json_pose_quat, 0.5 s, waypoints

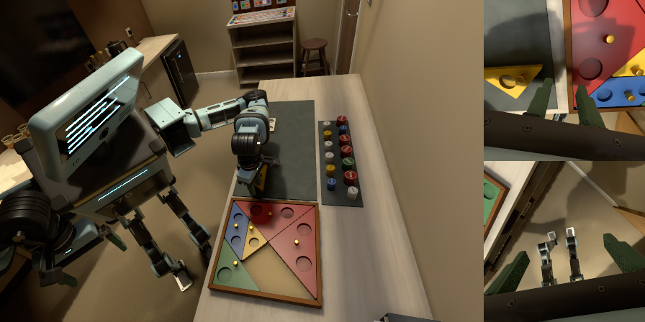R 413 -129 274, 0 0 -100, 0 -100 0, 110. L 404 347 103, 1 0 -100, 39 -92 0, 36. Base. Camera 850 71 767, -62 35 -70, 62 76 -17
{"right": {"position": [0.413, -0.129, 0.274], "rotation": [0.001, -1.000, 0.001, 0.000], "gripper": 0.110}, "left": {"position": [0.404, 0.347, 0.103], "rotation": [0.000, -0.980, -0.201, -0.003], "gripper": 0.036}, "base": [0.000, 0.000, 0.000]}

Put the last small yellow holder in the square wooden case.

{"right": {"position": [0.413, -0.128, 0.274]}, "left": {"position": [0.354, 0.406, 0.080], "rotation": [0.001, -0.979, -0.204, 0.001]}}
